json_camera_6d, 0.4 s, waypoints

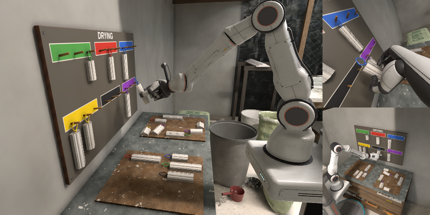R -116 -77 1122, -90 37 23, 13 -28 95, 25, tips 24 34 155, 24 98 156, 9 63 89, -15 60 79, -31 59 72. Base. Camera 1382, -1 -95 -32
{"arm": {"position": [-0.116, -0.077, 1.122], "rotation": [-0.419, -0.885, -0.203, 0.129, -0.280, 0.951], "gripper": 0.025, "thumb": [0.024, 0.034, 0.155], "index": [0.024, 0.098, 0.156], "middle": [0.009, 0.063, 0.089], "ring": [-0.015, 0.060, 0.079], "little": [-0.031, 0.059, 0.072]}, "base": [0.000, 0.000, 0.000]}

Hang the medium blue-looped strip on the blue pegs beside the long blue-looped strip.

{"arm": {"position": [-0.125, -0.202, 1.200], "rotation": [-0.018, -0.956, -0.291, 0.111, -0.291, 0.950], "gripper": 0.010, "thumb": [0.024, 0.044, 0.152], "index": [0.025, 0.090, 0.154], "middle": [0.009, 0.064, 0.089], "ring": [-0.015, 0.061, 0.079], "little": [-0.030, 0.059, 0.072]}, "base": [0.000, 0.000, 0.000]}
